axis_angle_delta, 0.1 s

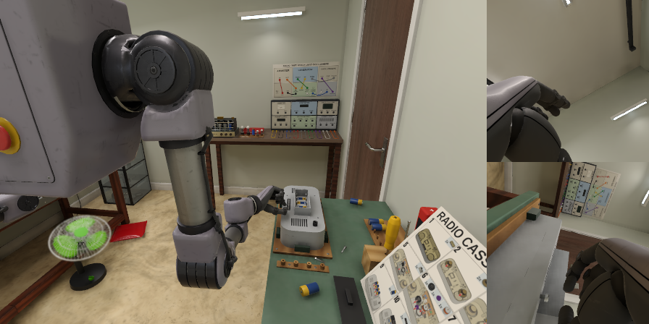R 474 -399 114, 16 -92 -35, 97 10 20, 7, tips 15 31 108, 22 62 110, 5 44 74, -11 40 66, -27 38 59. L 311 270 381, 98 -14 -16, -17 -4 -98, 96, tips 15 12 123, 26 -105 124, 5 -106 125, -16 -106 122, -40 -102 103. Base. Camera -321 -391 590, 92 17 -35, 17 -98 -4

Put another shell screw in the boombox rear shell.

right position: -0.8 -1.9 2.5; rotation: 0.98 0.21 0.00 5.3; gripper: 2.0; thumb: 0.0 -1.0 0.2; index: 0.1 0.9 0.0; middle: 0.0 0.0 -0.1; ring: 0.0 0.0 -0.1; little: 0.0 0.0 0.0
left position: 0.0 0.0 0.0; index: 0.0 0.0 0.0; middle: 0.0 0.0 0.0
base: 0.0 0.0 0.0
